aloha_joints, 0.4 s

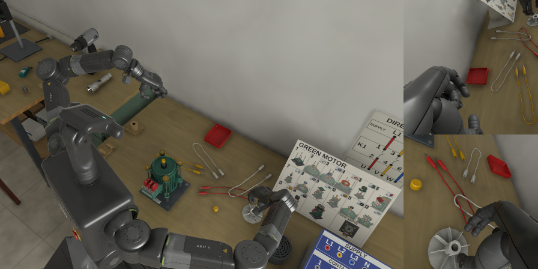R joints 91 52 -103 71 130 -58 -71, 542 -292 75, 0 0 -100, 27 96 0, 36, tips 15 21 125, 23 72 126, 6 72 125, -10 40 66, -22 39 59. L joints 136 69 -104 114 107 -71 12, 421 253 351, -1 0 -100, -82 57 0, 18, tips 17 -24 106, 17 -70 108, 6 -44 74, -10 -40 66, -21 -39 60. Torso joints 263. Base. Camera -84 -583 1225, 46 48 -75, 76 -65 5
[2.372, 1.200, -1.813, 1.983, 1.869, -1.241, 0.211, 0.19, 0.017, -0.024, 0.106, 0.017, -0.070, 0.108, 0.006, -0.044, 0.074, -0.010, -0.040, 0.066, -0.021, -0.039, 0.060, 1.593, 0.915, -1.800, 1.242, 2.262, -1.014, -1.238, 0.37, 0.015, 0.021, 0.125, 0.023, 0.072, 0.126, 0.006, 0.072, 0.125, -0.010, 0.040, 0.066, -0.022, 0.039, 0.059, 0.263, 0.000, 0.000, 0.000]

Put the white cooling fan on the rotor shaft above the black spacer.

[2.370, 1.199, -1.813, 1.984, 1.868, -1.238, 0.213, 0.19, 0.017, -0.024, 0.106, 0.017, -0.070, 0.108, 0.006, -0.044, 0.074, -0.010, -0.040, 0.066, -0.021, -0.039, 0.059, 1.556, 0.896, -1.824, 1.213, 2.289, -0.975, -1.285, 0.38, 0.015, 0.021, 0.125, 0.023, 0.072, 0.126, 0.006, 0.072, 0.125, -0.011, 0.040, 0.066, -0.021, 0.040, 0.059, 0.263, 0.000, 0.000, 0.000]
